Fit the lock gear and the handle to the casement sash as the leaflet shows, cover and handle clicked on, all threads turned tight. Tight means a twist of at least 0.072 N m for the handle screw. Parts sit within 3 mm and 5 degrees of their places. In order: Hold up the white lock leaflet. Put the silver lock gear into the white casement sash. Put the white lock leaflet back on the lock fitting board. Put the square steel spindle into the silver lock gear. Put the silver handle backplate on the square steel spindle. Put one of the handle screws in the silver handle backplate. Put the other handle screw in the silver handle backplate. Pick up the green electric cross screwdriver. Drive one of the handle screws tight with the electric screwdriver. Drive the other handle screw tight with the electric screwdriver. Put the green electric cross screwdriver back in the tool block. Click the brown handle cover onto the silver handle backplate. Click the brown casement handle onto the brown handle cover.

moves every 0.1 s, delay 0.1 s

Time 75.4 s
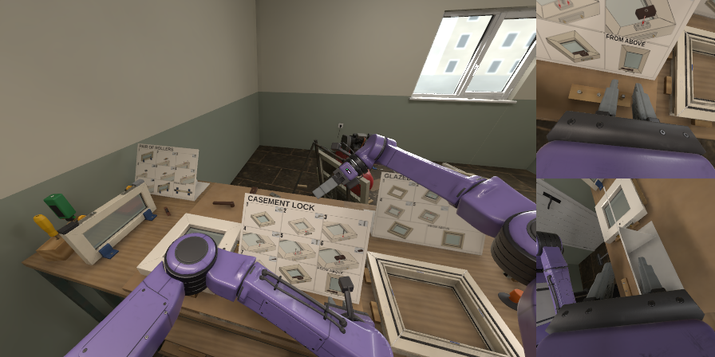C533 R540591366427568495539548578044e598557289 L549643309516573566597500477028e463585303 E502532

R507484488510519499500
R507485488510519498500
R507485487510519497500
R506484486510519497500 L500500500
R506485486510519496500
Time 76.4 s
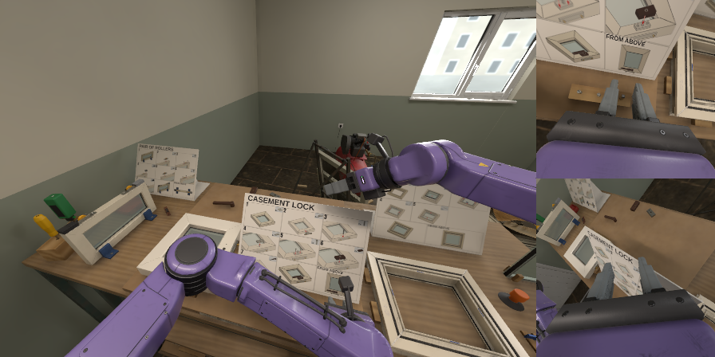C533 R547576354451566557584519550044e621546254 L549643309516573566597500477028e463586303 E502532

R509486485507520493500e502496484
R509485485506520492500e501495488
R509486486506519492500e498493491
R508487488505516493500e497493494
R507491491503512494500e496494497
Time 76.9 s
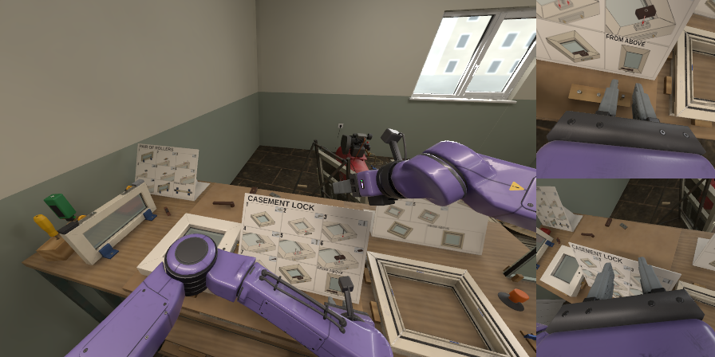C533 R552570346481562576598504522044e622543246 L549643309516573566597500477028e463586303 E502532

R505494494502508496500e497496499
hold
hold
hold
hold
R499499500
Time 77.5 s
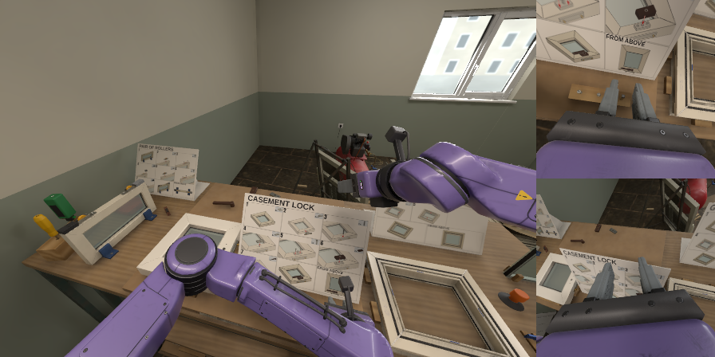C533 R553568345488561578599500515044e621542245 L549642309516573566597500477028e463586303 E502532

L500501500
L500504500
L500509500
L500515500
L500518500
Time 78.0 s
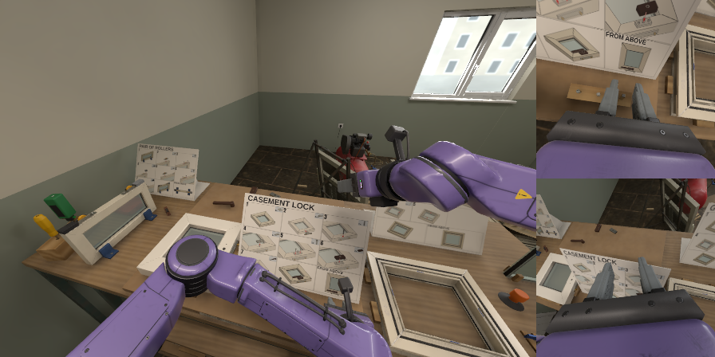C533 R553568345488561578599500515044e621542246 L549645309516573566597500477028e463587303 E502532

L500519500
L500516500
L500511500
L500505500
hold
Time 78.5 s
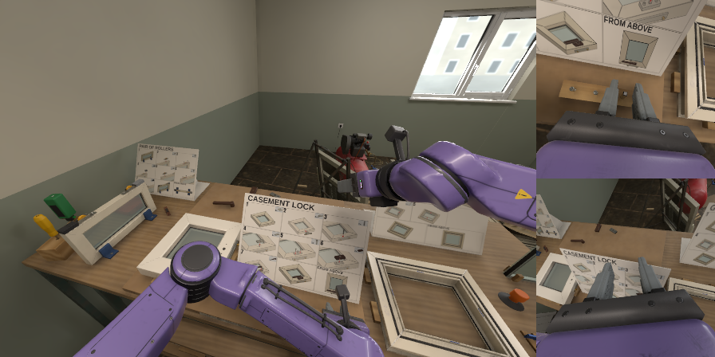C533 R553568345488561578599500515044e621542245 L549652309516573566597500477028e464591302 E502532

hold
L499500500500500500473
R500500500
hold
hold
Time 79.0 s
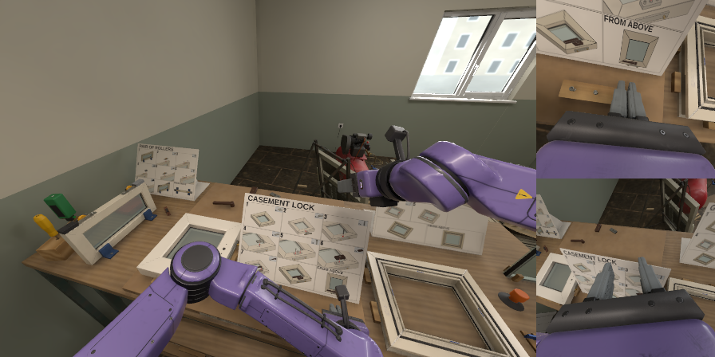C533 R553568345488561578599500515044e621542245 L549652309516573566597500477006e464591302 E502532

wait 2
L500496500
L500491500
L497481501
L492473504
L483466510
L473463516
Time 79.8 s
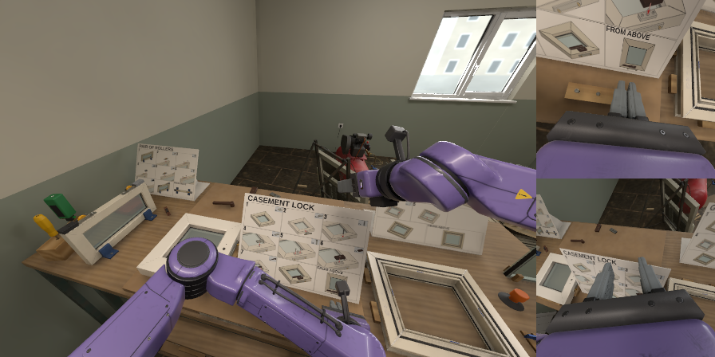C533 R553568345488561578599500515044e621542246 L547645310516573566597500476006e460586304 E502532

L465462521
L460463524
L457465525
L456468526
L454471527
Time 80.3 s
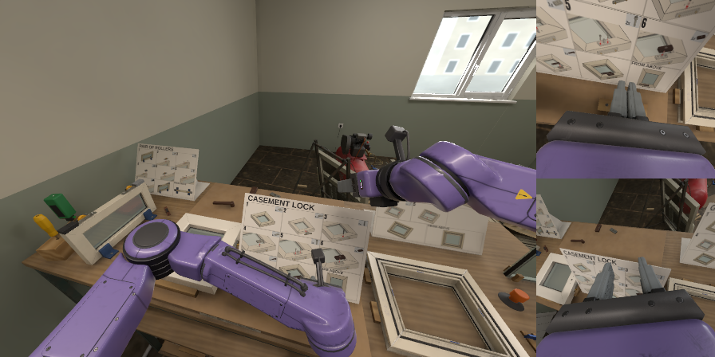C533 R553568345488561578599500515044e621542245 L530628320517573566597499476006e438577307 E502532

L453473528
L452476529
L451479529
L449484530
L449487530
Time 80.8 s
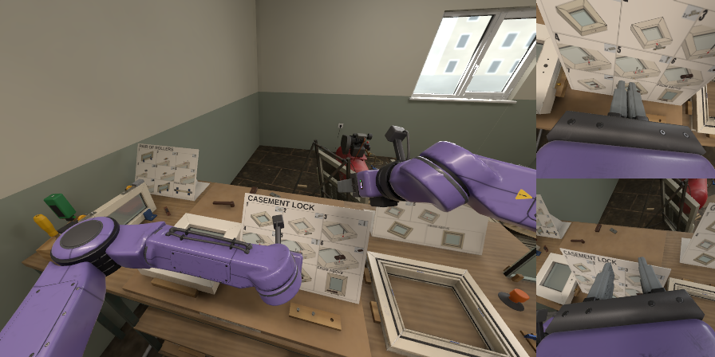C533 R553568345488561578599500515044e621542245 L508616333516573566597500476006e413575301 E502532

L448492530
L448496531
L448502531
L449507530
L451514529e468517473
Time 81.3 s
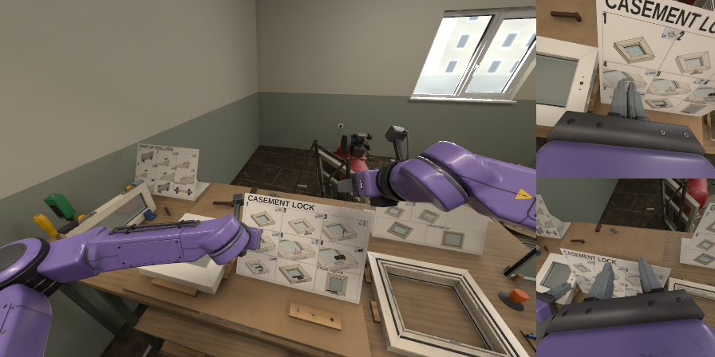C533 R553568345488561578599500515044e621542245 L484614347516573566597500476006e392579289 E502532

L453521528
L456529526
L461534522
L470536517
L479533512
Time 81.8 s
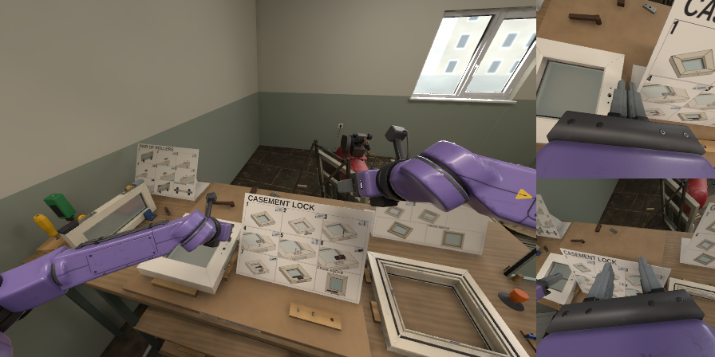C533 R553568345488561578599500515044e621542245 L464626359516573566597500477006e382586279 E502532

L489525506
L496516502
L499508500
hold
hold
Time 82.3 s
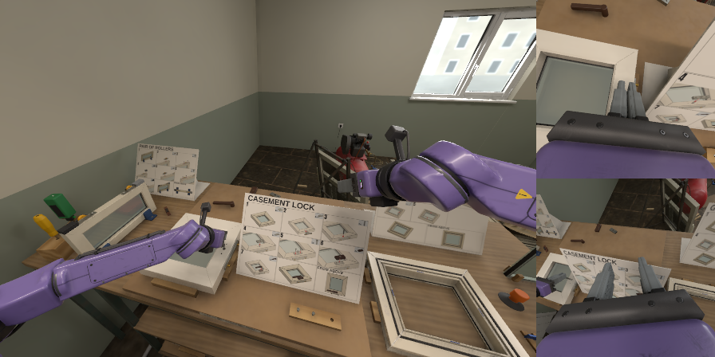C533 R553568345488561578599500515044e621542245 L459635361516573566597500477006e381589278 E502532

hold
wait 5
L500501500
L500503500
L500506500
L500509500
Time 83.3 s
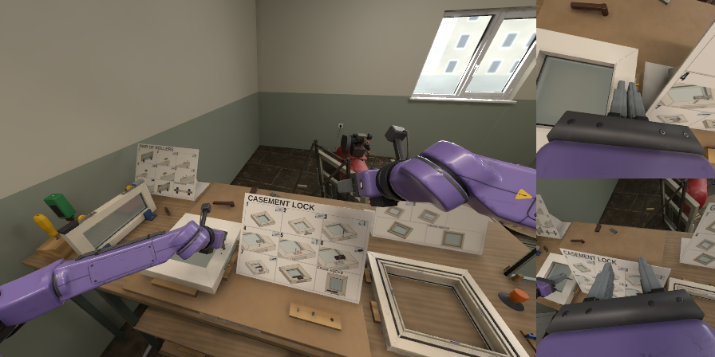C533 R553568345488561578599500515044e621542245 L459636361516573566597500477006e382589278 E502532

L499511500
L499512499
L500512499
L500510500
L500508500
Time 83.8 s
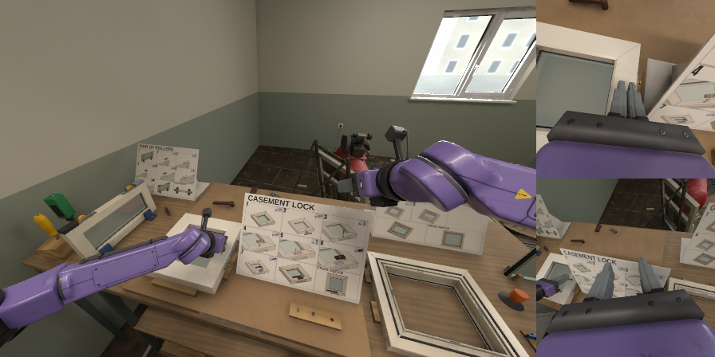C533 R553568345488561578599500515044e621542245 L459641361516573566597500477006e382591278 E502532

L500505500
hold
hold
L500500500
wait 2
L500502500
L500504500
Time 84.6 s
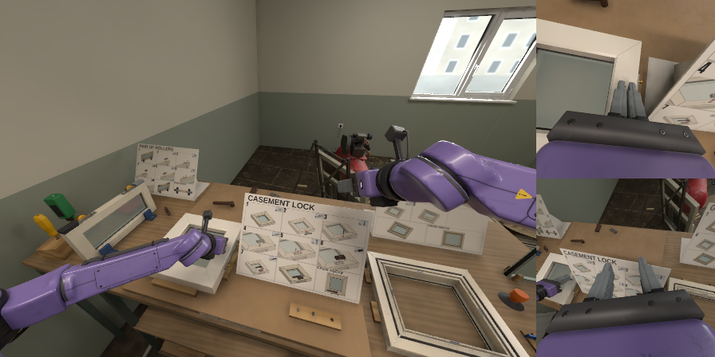C533 R553568345488561578599500515044e621542245 L459643361516573566597500477006e382591278 E502532

L500507500
L500509500
L500508499
L500506499
hold
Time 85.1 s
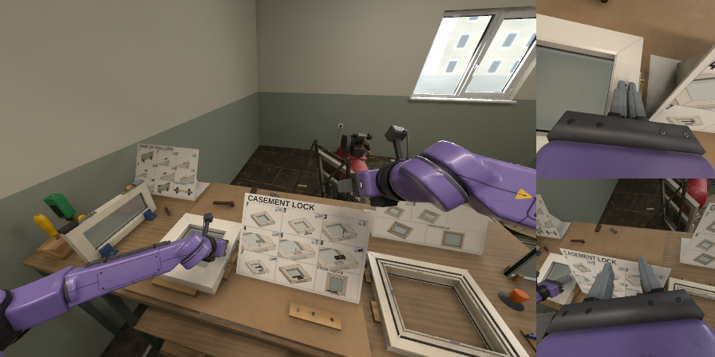C533 R553568345488561578599500515044e621542245 L459646361516573566597500477006e382593278 E502532

L500502500500500500522
hold
hold
hold
hold
hold
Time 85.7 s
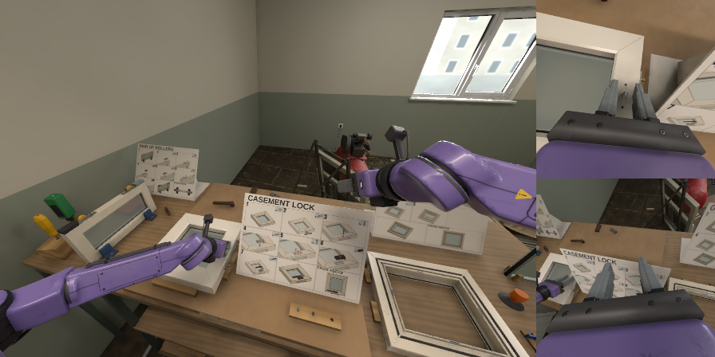C533 R553568345488561578599500515044e621542245 L459647361516573566597500477028e382593278 E502532

L500496500
L500491500
L500481500
L500472500
L500460500e497489498
L500453500
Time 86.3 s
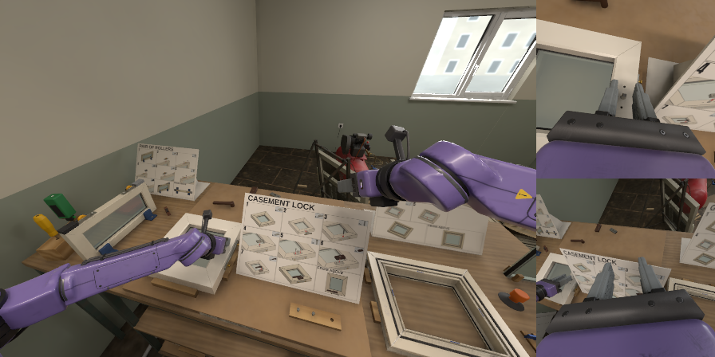C533 R553568345488561578599500515044e621542245 L459639361516573566597500477028e381589277 E502532

L500447500
L500445500
L500443500
L500443500
L500443500
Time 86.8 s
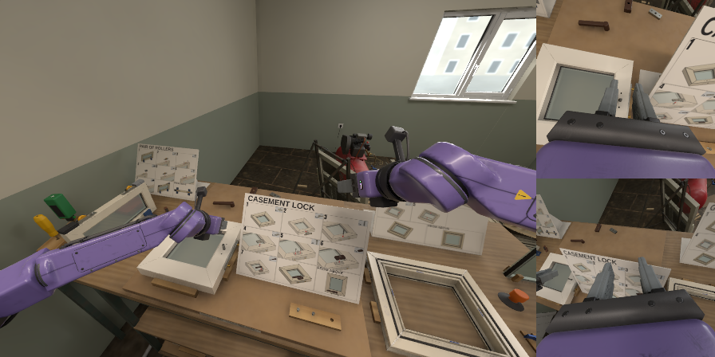C533 R553568345488561578599500515044e621542245 L459617361516573566597500477028e381583278 E502532

L500444500e506481505
L500446500e506483505
L500451500
L500462500
L500474500
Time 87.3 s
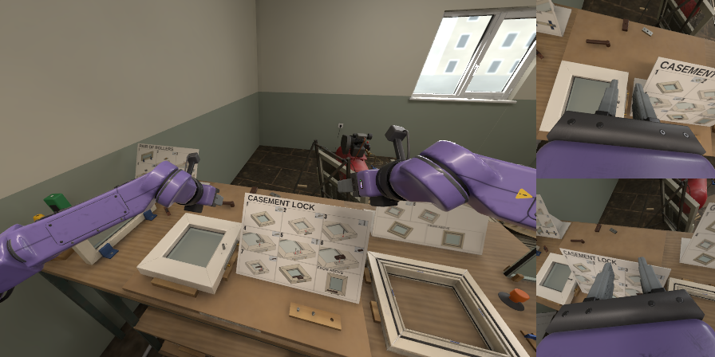C533 R553568345488561578599500515044e621542245 L459589361516573566597500477028e384572280 E502532

L500487500
hold
hold
hold
L500500500 B500500499
B500500494
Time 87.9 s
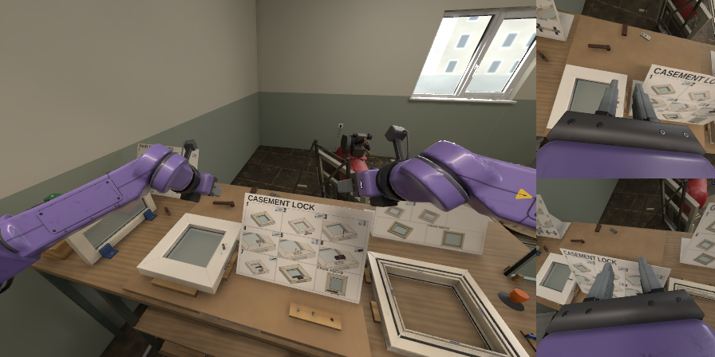C533 R553568345488561578599500515044e621542245 L459585361516573566597500477028e384571280 E502532

B500500488
B500500481
B500500475
R501500499 L501500500 B500500469
R501500499 L501500500 B500500464
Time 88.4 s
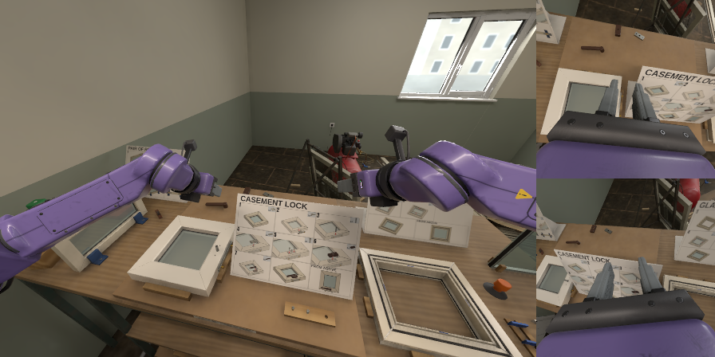C533 R553568345488561578599500515044e622542244 L459585361516573566597500477028e385571281 E502532

L501500500 B500500458
R501500500 B500500453
B500500448
L501499500 B500500443
R501500499 B500500438
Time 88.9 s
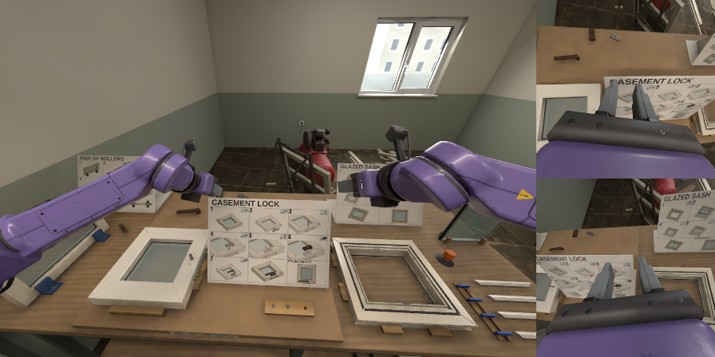C533 R553568345488561578599500515044e622542242 L459585361516573566597500477028e386571283 E502532

B500500433
L501500500 B500500430
B500500426
L501500500 B500500424
B500500421
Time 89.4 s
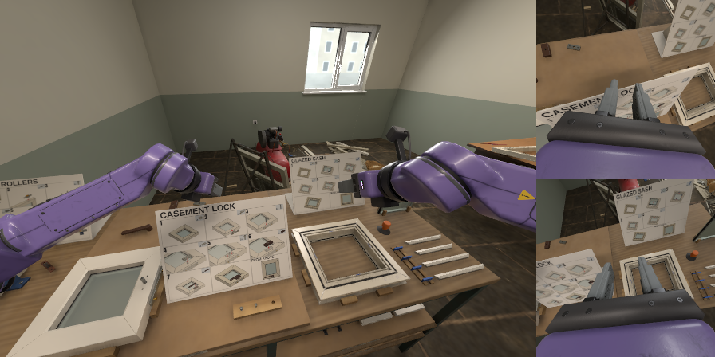C533 R553568345488561578599500515044e622543245 L460585361516573566597500477028e385571280 E502532

B500500419
B500500416
R501499499 B500500415
B500500414
B500500414
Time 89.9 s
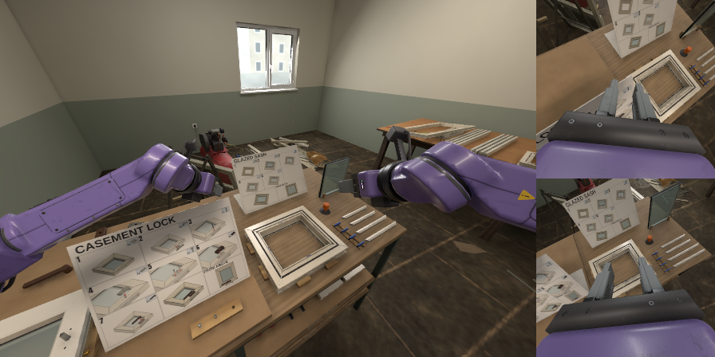C533 R553568344488561578599500515044e622543241 L460585362516573566597500477028e387571284 E502532

R500500500 B500500413
B500500414
B500500415
B500500417
B500500418
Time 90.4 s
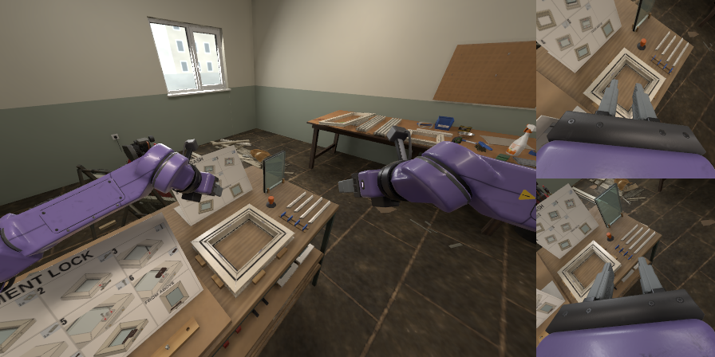C533 R553568345488561578599500515044e622543245 L460585362516573566597500477028e385571280 E502532

B500500420
B500500423
B500500427
B500500431
B500500434
